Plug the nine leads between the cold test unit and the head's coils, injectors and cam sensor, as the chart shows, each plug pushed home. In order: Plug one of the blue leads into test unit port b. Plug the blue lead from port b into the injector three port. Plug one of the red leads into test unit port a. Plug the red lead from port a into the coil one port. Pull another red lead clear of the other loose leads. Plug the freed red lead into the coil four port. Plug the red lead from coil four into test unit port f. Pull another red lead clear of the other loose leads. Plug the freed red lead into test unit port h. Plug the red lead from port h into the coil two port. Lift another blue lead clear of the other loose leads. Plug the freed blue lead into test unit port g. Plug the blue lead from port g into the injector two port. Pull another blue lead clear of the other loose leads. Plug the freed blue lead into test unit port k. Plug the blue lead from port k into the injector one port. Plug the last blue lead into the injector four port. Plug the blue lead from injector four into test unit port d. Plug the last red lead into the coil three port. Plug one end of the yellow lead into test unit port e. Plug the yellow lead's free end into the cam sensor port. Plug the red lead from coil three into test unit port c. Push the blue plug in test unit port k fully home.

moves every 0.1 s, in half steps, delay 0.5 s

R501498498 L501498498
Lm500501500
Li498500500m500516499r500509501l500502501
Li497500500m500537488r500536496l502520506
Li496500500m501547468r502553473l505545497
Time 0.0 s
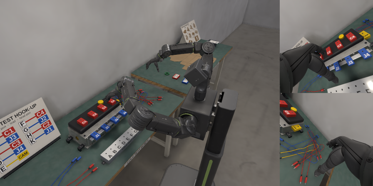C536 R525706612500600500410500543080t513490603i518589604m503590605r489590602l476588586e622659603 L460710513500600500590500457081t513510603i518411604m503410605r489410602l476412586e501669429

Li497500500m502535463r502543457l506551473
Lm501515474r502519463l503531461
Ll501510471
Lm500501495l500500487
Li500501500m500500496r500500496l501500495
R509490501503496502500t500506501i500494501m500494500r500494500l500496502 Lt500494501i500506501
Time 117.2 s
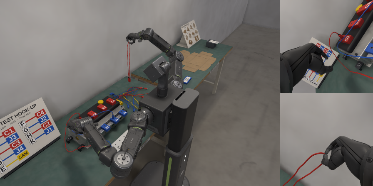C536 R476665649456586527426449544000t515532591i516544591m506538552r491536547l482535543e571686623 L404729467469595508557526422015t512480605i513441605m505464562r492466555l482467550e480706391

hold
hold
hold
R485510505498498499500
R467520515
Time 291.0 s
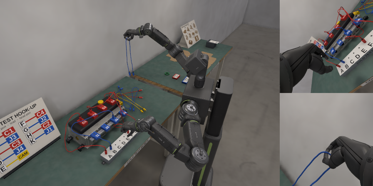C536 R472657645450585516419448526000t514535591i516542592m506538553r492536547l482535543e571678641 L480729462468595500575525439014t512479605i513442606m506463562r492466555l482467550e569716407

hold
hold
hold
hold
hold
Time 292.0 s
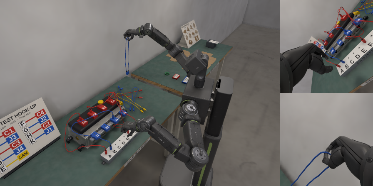C536 R472657645450585516419448526000t514535591i516542592m506538553r492536547l482535543e571678641 L480729462468595500575525439014t512479605i513442606m506463562r492466555l482467550e569716407

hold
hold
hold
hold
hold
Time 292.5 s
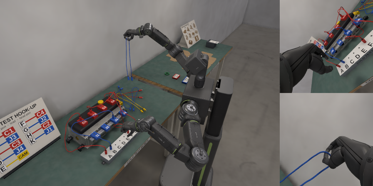C536 R472657645450585516419448526000t514535591i516542592m506538553r492536547l482535543e571678641 L480729462468595500575525439014t512479605i513442606m506463562r492466555l482467550e569716407

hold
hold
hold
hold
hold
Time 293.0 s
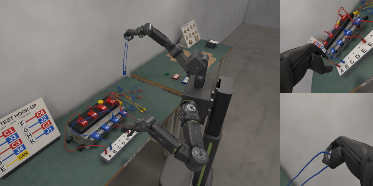C536 R472657645450585516419448526000t514535591i516542592m506538553r492536547l482535543e571678641 L480729462468595500575525439014t512479605i513442606m506463562r492466555l482467550e569716407

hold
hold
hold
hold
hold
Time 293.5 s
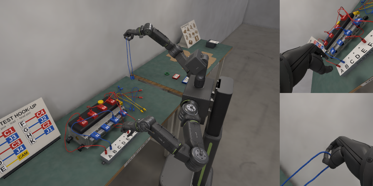C536 R472657645450585516419448526000t514535591i516542592m506538553r492536547l482535543e571678641 L480729462468595500575525439014t512479605i513442606m506463562r492466555l482467550e569716407

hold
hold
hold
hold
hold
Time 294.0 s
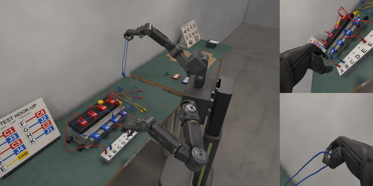C536 R472657645450585516419448526000t514535591i516542592m506538553r492536547l482535543e571678641 L480729462468595500575525439014t512479605i513442606m506463562r492466555l482467550e569716407

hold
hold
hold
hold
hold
